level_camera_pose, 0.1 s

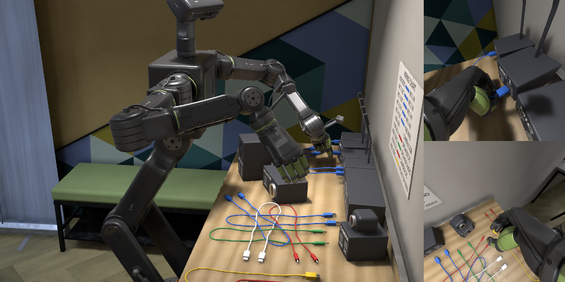R 219 505 1149, 38 84 39, 42 22 -88, 19, tips 15 30 125, 21 64 125, 4 64 125, -12 65 122, -27 67 109. L 493 766 1879, 42 91 -4, -13 2 -99, 0, tips 15 -39 105, 20 -48 107, 6 -44 70, -10 -40 63, -21 -39 57. Base. Camera 794, 0 35 94, 100 0 0
R555626537538584539542522412019t500500500i500500500m500500500r500500500l500500500 L623691720542591496487502401000t500500500i500500500m500500500r500500500l500500500 B500500500

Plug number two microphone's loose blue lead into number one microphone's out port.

R555626537538584539542521412020r500501500 L623691720542591496487501401001t506478485i504518483m500500498r500500498l500500498
